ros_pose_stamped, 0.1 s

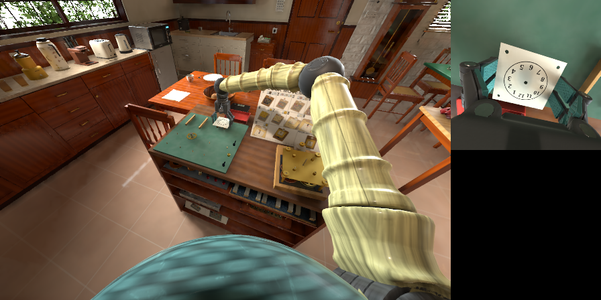R 929 -85 40, -1 0 -100, 48 88 -1, 99. Base. Camera 131 -10 605, 70 -8 -71, -11 -99 0
pose: {position: {x: 0.9286, y: -0.0847, z: 0.0396}, orientation: {x: -0.246, y: -0.969, z: 0.004, w: 0.006}}
gripper: {position: 0.0993}
base: {forward: 0.0000, left: 0.0000, turn_left: 0.000}

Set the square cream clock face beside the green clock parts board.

pose: {position: {x: 0.9298, y: -0.0851, z: 0.0233}, orientation: {x: -0.248, y: -0.969, z: 0.003, w: 0.004}}
gripper: {position: 0.0939}
